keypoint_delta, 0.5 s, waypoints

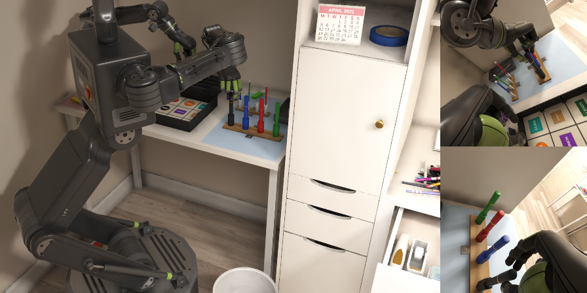R 39 866 1672, 0 100 -1, 49 0 -87, 22, tips 15 28 124, 24 65 125, 6 66 126, -10 40 65, -22 39 58. L -134 813 1812, 0 100 -1, -97 1 26, 7, tips 15 -31 125, 15 -63 125, 6 -43 75, -10 -40 66, -22 -39 60. Base. Camera 1006, 0 55 84, 100 0 0

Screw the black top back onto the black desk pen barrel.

R500500500474499458525500543t500500500i500500500m500500500r500500500l501500501 L500500500496500501505500498t499500500i500500500m500500500r500500500l501500500 B500500500
